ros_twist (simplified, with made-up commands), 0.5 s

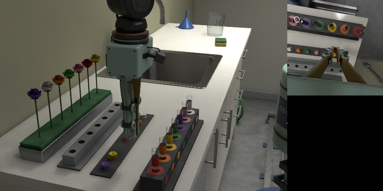R 894 221 106, 0 -1 -100, 65 76 0, 11. Base. Camera 1194 1057 562, -35 -86 -38, -93 37 0

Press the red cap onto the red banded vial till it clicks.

twist: {linear: {x: -0.019, y: 0.202, z: 0.088}, angular: {x: 0.01, y: 0.00, z: -0.03}}
gripper: {position: 0.007}
cmd_vel: {linear: {x: 0.000, y: 0.000}, angular: {z: 0.000}}
